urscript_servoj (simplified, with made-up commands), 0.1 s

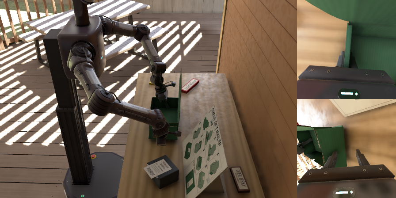R joints 67 62 -100 84 -41 24 116, 469 -259 861, 6 58 -81, -3 -81 -58, 57. L joints 71 28 -108 88 -51 -33 141, 501 106 822, 33 2 -94, -5 -100 -4, 11. Torso joints 820. Base. Camera 468 -1478 1950, -5 83 -56, 100 4 -2
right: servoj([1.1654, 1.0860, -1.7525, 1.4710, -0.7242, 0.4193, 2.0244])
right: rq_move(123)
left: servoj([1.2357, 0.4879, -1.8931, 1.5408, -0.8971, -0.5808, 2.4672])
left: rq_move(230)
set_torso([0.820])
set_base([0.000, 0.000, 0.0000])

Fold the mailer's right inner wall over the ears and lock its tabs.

right: servoj([1.1269, 1.1062, -1.7262, 1.4966, -0.6274, 0.4740, 2.0604])
right: rq_move(86)
left: servoj([1.2201, 0.4309, -1.9102, 1.4933, -0.9482, -0.6365, 2.5035])
left: rq_move(241)
set_base([0.000, 0.000, 0.0005])
